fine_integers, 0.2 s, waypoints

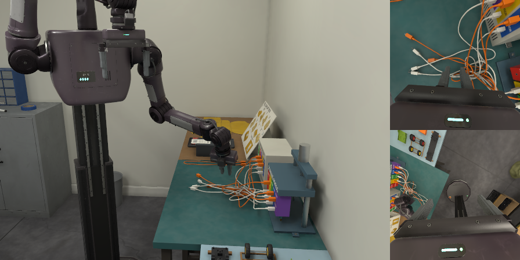R 442 36 591, 0 0 -100, 0 -100 0, 110. L 263 510 111, -26 32 -91, 77 63 0, 24. Base. Camera 1366 -211 706, -85 44 -29, 45 89 0
44224,3628,59133,31394,-2,-40,11000,26287,51037,11080,-11769,-24792,-2549,2378,0,0,0

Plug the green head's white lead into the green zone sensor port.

44219,3601,59140,31387,0,-44,11000,21303,48917,9499,-6798,-26459,-1410,2378,-1,-7,-3
